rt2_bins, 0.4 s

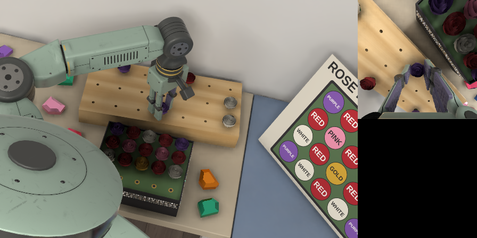R 700 101 85, 0 0 -100, -95 31 0, 31. Base. Camera -137 -300 1261, 56 23 -79, 54 -83 13

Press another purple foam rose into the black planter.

0 116 118 174 128 129 125 206 128 128 128
